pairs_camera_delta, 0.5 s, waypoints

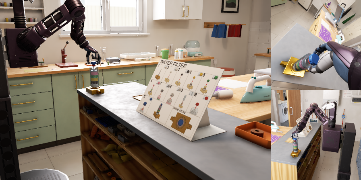R -274 -180 1639, 0 97 23, 96 -6 26, 45, tips 13 11 104, 20 68 105, 5 68 105, -8 34 55, -18 33 49. Base. Camera 419, -1 -97 -24

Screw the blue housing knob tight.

position x=+2 y=+0 z=-1 rotation rx=+0.2 ry=-54.9 rz=-13.3 grip=+1 thumb thumb_x=+0 thumb_y=+0 thumb_z=+0 index index_x=+0 index_y=+0 index_z=+0 ring ring_x=+0 ring_y=+0 ring_z=+0 little little_x=+1 little_y=+0 little_z=+1 | base forward=+0 left=+0 turn_left=+0.0
